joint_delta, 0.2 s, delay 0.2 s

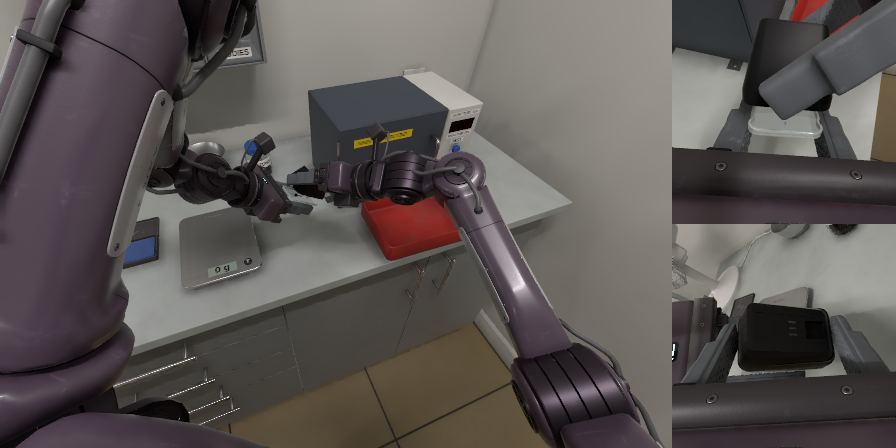R joints 55 -10 -37 63 -60 -17 -102, 548 278 179, 10 91 -41, 70 -36 -62, 79. L joints 135 -5 138 120 67 -17 -51, 531 294 143, 69 -34 -64, -53 -84 -13, 45. Torso joints 748. Camera 130 35 560, 64 28 -72, 40 -92 0

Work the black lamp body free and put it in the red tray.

R513504508495486505508490 L485517497501510493475490
